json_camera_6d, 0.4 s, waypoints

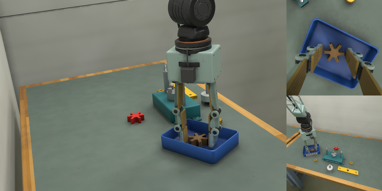R 146 106 1042, 10 93 35, 91 6 -41, 66. Camera 510, -10 -93 -35
{"arm": {"position": [0.146, 0.106, 1.042], "rotation": [0.403, -0.357, 0.843, 0.910, 0.061, -0.410], "gripper": 0.066}}

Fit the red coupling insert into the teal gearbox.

{"arm": {"position": [0.138, 0.071, 1.035], "rotation": [0.387, -0.358, 0.849, 0.917, 0.054, -0.395], "gripper": 0.069}}
